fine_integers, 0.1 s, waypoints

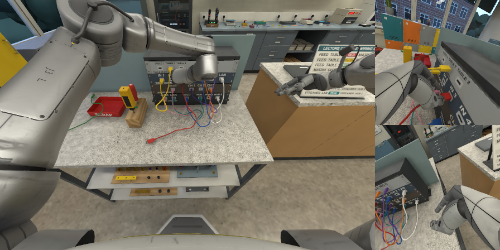R 601 -401 1103, 5 79 -61, 88 -32 -34, 12, tips 15 31 134, 17 71 135, 7 47 80, -11 43 71. L 762 34 1078, 75 0 -66, 2 -100 2, 10, tips 15 -30 135, 17 -63 135, 7 -48 67, -11 -46 60. Base. Head 0 48. Camera 136 -5 1410, 67 0 -75, 0 -100 0
60101,-40053,110297,-19862,-11686,-6349,1190,1530,3078,13414,1659,7065,13519,670,4710,8005,-1082,4343,7105,76210,3367,107843,28549,415,12925,995,1508,-2962,13455,1704,-6307,13525,717,-4847,6733,-1075,-4650,5975,0,0,0,11,8361

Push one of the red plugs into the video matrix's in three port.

56573,-42643,112849,-22259,-11289,-7861,1117,1492,2972,13433,1603,7047,13520,631,4663,7976,-1080,4340,7034,71437,4938,111663,28365,-802,12504,2008,1415,-2402,13445,1600,-7347,13526,717,-4798,7190,-1076,-4400,6581,-16,-49,0,14,8333
